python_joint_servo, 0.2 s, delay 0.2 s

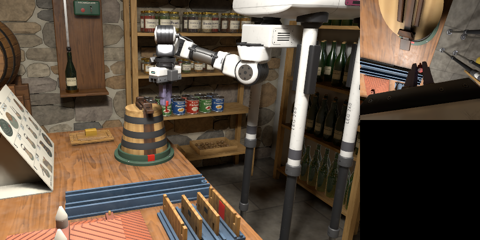R joints 57 100 -73 125 -71 98 134, 607 50 238, 0 1 -100, -89 -46 0, 13. Torso joints 665. Base. Camera 935 1109 502, -33 -90 -29, -94 33 2
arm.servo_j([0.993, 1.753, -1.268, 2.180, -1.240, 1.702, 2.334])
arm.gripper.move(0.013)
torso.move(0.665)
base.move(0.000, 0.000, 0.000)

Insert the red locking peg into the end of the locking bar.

arm.servo_j([1.231, 1.818, -1.240, 2.038, -1.189, 1.738, 2.201])
arm.gripper.move(0.000)
